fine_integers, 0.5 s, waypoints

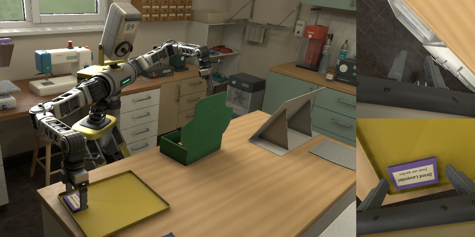R 268 -677 33, 0 0 -100, 84 -54 0, 106. L 488 316 171, 34 2 -94, 5 -100 0, 34. Base. Camera 831 -1465 756, -26 88 -40, 95 31 8
26822,-67722,3327,-27529,-15055,27,10593,48786,31569,17134,-30854,-717,-5455,3444,0,0,0

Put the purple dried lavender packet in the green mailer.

26828,-67634,1977,-27539,-15056,23,7411,48785,31596,17125,-30855,-719,-5458,3444,-1,-1,-4
